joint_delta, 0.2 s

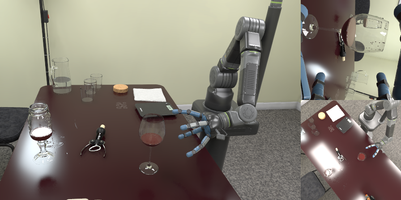R joints -85 27 -10 120 94 -65 9, 361 383 178, 95 -6 -31, 18 -72 67, 150, tips 0 -86 147, 86 0 146, 0 86 147, -86 0 147. Camera 700 1196 695, -22 -88 -41, -98 21 7

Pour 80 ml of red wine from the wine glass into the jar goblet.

R483498517494527473492500t500499500i500500500m500501499r500500499
